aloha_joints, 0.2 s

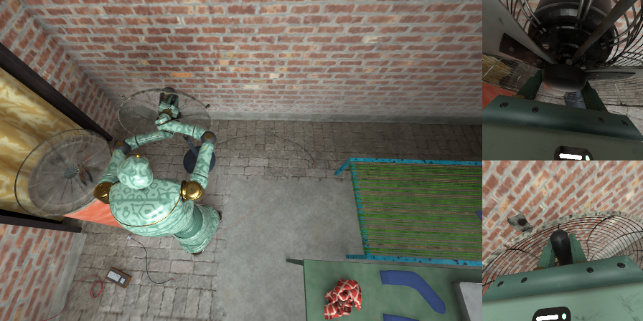R joints 101 18 -84 94 47 -106 -37, 656 -72 1293, 98 -16 -14, -21 -87 -45, 26. L joints 85 8 -94 76 62 -105 -76, 642 63 1023, 73 30 -62, 10 -93 -34, 72. Torso joints 372. Base. Camera -260 -539 2359, 40 3 -91, -1 -100 -4
[1.484, 0.141, -1.636, 1.331, 1.087, -1.832, -1.324, 0.65, 1.755, 0.311, -1.459, 1.641, 0.827, -1.845, -0.651, 0.24, 0.372, 0.000, 0.000, 0.000]

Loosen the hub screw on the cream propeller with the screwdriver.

[1.491, 0.100, -1.659, 1.287, 1.110, -1.898, -1.365, 0.59, 1.755, 0.312, -1.458, 1.643, 0.827, -1.846, -0.650, 0.15, 0.372, 0.000, 0.000, 0.000]
